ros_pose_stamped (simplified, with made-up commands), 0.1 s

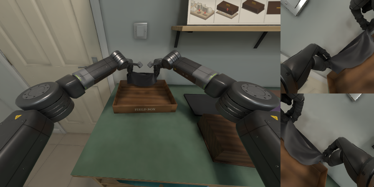R 820 -114 142, 44 1 -90, 88 23 43, 0, tips 17 33 124, 23 48 125, 6 47 126, -10 43 56, -21 42 51. L 813 74 143, 44 1 -90, -89 18 -43, 0, tips 17 -43 122, 24 -57 126, 3 -49 123, -10 -43 56, -22 -42 51. Base. Head 0 26. Camera 178 0 412, 81 0 -59, 0 -100 0
right_pose: {position: {x: 0.8201, y: -0.1139, z: 0.1418}, orientation: {x: 0.606, y: 0.763, z: 0.142, w: 0.172}}
right_gripper: {position: 0.0000}
right_thumb: {thumb_x: 0.0172, thumb_y: 0.0329, thumb_z: 0.1242}
right_index: {index_x: 0.0233, index_y: 0.0477, index_z: 0.1249}
right_middle: {middle_x: 0.0059, middle_y: 0.0467, middle_z: 0.1255}
right_ring: {ring_x: -0.0098, ring_y: 0.0433, ring_z: 0.0559}
right_little: {little_x: -0.0215, little_y: 0.0419, little_z: 0.0509}
left_pose: {position: {x: 0.8126, y: 0.0740, z: 0.1431}, orientation: {x: -0.626, y: 0.746, z: -0.140, w: 0.177}}
left_gripper: {position: 0.0000}
left_thumb: {thumb_x: 0.0172, thumb_y: -0.0429, thumb_z: 0.1223}
left_index: {index_x: 0.0240, index_y: -0.0567, index_z: 0.1262}
left_middle: {middle_x: 0.0034, middle_y: -0.0495, middle_z: 0.1226}
left_ring: {ring_x: -0.0098, ring_y: -0.0434, ring_z: 0.0558}
left_little: {little_x: -0.0222, little_y: -0.0416, little_z: 0.0507}
base: {forward: 0.0000, left: 0.0000, turn_left: 0.000}
head: {pan: 0.001, tilt: 0.449}

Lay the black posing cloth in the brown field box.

right_pose: {position: {x: 0.8138, y: -0.1141, z: 0.1345}, orientation: {x: 0.603, y: 0.766, z: 0.143, w: 0.171}}
right_thumb: {thumb_x: 0.0186, thumb_y: 0.0640, thumb_z: 0.1111}
right_index: {index_x: 0.0185, index_y: 0.0326, index_z: 0.1180}
right_middle: {middle_x: 0.0043, middle_y: 0.0318, middle_z: 0.1162}
right_ring: {ring_x: -0.0100, ring_y: 0.0436, ring_z: 0.0557}
right_little: {little_x: -0.0213, little_y: 0.0416, little_z: 0.0515}
left_pose: {position: {x: 0.8063, y: 0.0747, z: 0.1358}, orientation: {x: -0.626, y: 0.746, z: -0.140, w: 0.178}}
left_gripper: {position: 0.0002}
left_thumb: {thumb_x: 0.0187, thumb_y: -0.0658, thumb_z: 0.1107}
left_index: {index_x: 0.0201, index_y: -0.0389, index_z: 0.1188}
left_middle: {middle_x: 0.0049, middle_y: -0.0411, middle_z: 0.1177}
left_ring: {ring_x: -0.0099, ring_y: -0.0436, ring_z: 0.0557}
left_little: {little_x: -0.0213, little_y: -0.0415, little_z: 0.0514}
base: {forward: -0.0001, left: 0.0000, turn_left: 0.000}
